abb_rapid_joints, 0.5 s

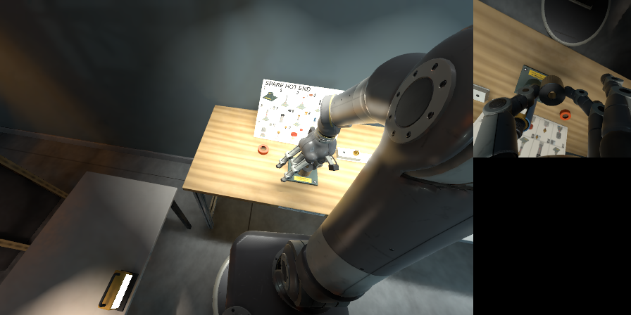R joints -4 3 -16 132 -12 52 -133, 421 -76 990, 0 0 -100, -26 96 0, 42, tips 0 -34 175, 30 98 175, 0 32 178, -30 96 176. Torso joints 747. Base. Head 4 55. Camera 12 162 1606, 58 4 -82, 7 -100 0
MoveAbsJ [-3.7,3.4,-16.1,131.7,-12.2,52.3,-132.5], vmax, fine, tool0;
g_MoveTo 42.2;
Set_thumb [0.0,-33.9,175.4];
Set_index [30.3,98.2,175.2];
Set_middle [0.0,31.5,177.7];
Set_ring [-30.3,96.3,175.9];
Set_torso [747.2];
Set_base [0.0,0.0,0.0];
Set_head [4.2,54.7];

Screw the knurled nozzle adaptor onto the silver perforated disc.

MoveAbsJ [-1.1,5.3,-15.9,114.2,-18.1,70.9,-162.7], vmax, fine, tool0;
g_MoveTo 27.2;
Set_thumb [0.0,-15.6,169.7];
Set_index [30.3,97.4,175.5];
Set_middle [0.0,4.3,167.9];
Set_ring [-30.3,94.9,176.6];
Set_base [-0.1,0.0,0.0];
